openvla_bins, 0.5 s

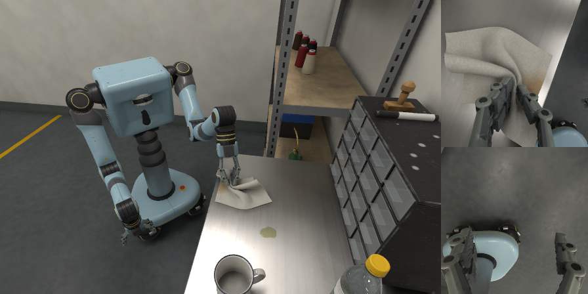R -353 388 1001, -5 70 71, -83 36 -42, 104. L 35 123 802, 10 98 18, -99 12 -9, 8. Camera 1482, -3 -79 -62

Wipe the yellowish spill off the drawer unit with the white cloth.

128 128 128 128 128 128 255 186 121 133 123 104 107 11
